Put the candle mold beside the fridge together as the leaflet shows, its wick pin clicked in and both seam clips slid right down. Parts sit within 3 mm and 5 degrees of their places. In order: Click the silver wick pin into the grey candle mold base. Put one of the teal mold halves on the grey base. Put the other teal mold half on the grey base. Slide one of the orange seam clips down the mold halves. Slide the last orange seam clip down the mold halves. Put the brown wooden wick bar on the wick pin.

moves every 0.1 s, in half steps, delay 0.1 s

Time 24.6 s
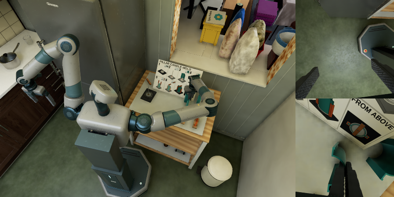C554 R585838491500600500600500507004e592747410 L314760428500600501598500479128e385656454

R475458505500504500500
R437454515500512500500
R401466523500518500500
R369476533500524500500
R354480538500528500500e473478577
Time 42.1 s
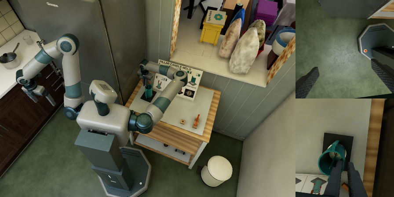C554 R485824522500600500411500546015e551745470 L314760428500600501598500479128e385656453

R526412475500524500500
R553438453500534500500
R581468430500540500527
R601492416500542500500
R611504408497542500500
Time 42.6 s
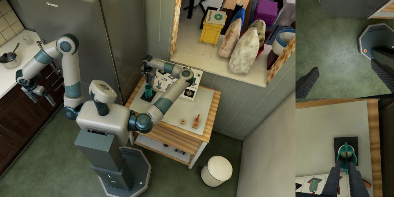C554 R495810514500600501423499564035e559735462 L313760428500600501598500479128e385656453

R612510406497540500500e587506395
R609512406497540500500
R608512405498540499500
R608512405498542499500
R609512407500542500500
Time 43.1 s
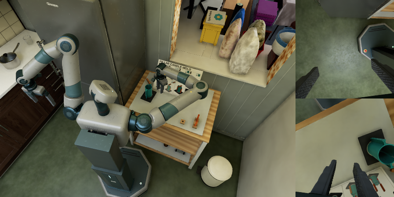C554 R520812494500600500447500585042e579737437 L314760428500600501598500479128e385656453

R609512407500542500500
R609512407498540499500e549522360
R609512407498540499500e538520361
R608512405498540499500
R608510405498542499500
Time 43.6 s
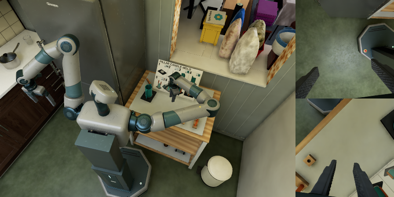C554 R545815474500600501476499597042e592743406 L314759428500600501598500479128e385657454

R606512407498540499500
R608512408498540499500
R609512407498540499500
R608510405498542499500
R608510405498542499500
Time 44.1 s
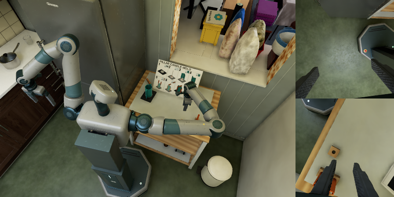C554 R570818453500600500507500600042e595751375 L314760428500600501598500479128e385656454

R605516408498540499500
R601526413498538499500e474532407
R584538427498532499500
R556546450500522497500
R529542472500512497500
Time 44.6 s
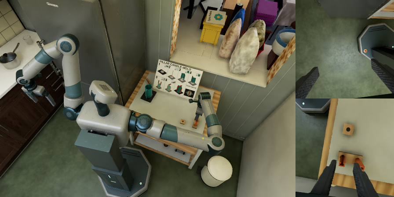C554 R593825434499600500536500593042e589759350 L314759428500600501598500479128e385656454

hold
hold
hold
hold
R498498499
R498508499
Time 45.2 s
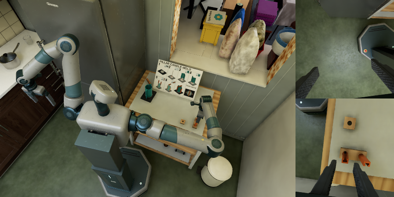C554 R594829433500600500538500592042e589759348 L314760428500600501598500479128e385656454

R496528499
R494546500
R496556499
R496554499
R497546497
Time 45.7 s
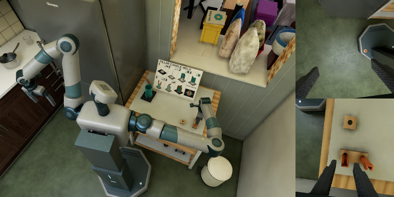C554 R594836433500600500538500592042e589758349 L314760428500600501598500479128e385656454

R498532499
hold
R498504499502500501500
hold
R497496497500500500460
